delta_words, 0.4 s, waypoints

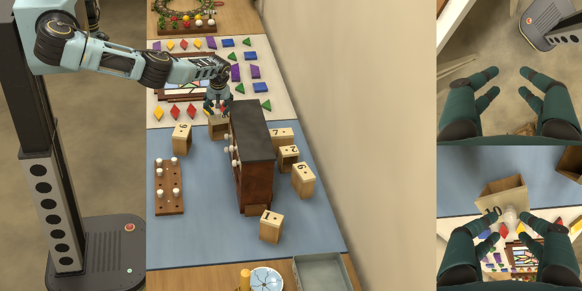R -3 1095 1532, 0 96 28, -100 1 0, 31, tips 19 -24 131, 19 23 131, -19 23 131, -19 -23 131. L -498 1080 1855, 8 99 -6, -62 0 -78, 30, tips 19 23 131, 19 -23 131, -19 -23 131, -19 23 131. Base. Camera 1215, 0 64 77, 100 0 0

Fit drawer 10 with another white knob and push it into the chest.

R left 1 up 3 near 1 tipaway 0 open 1t500500500i500500500m500500500r500501500 L open 1t500500500i500500500m500500500r500500500
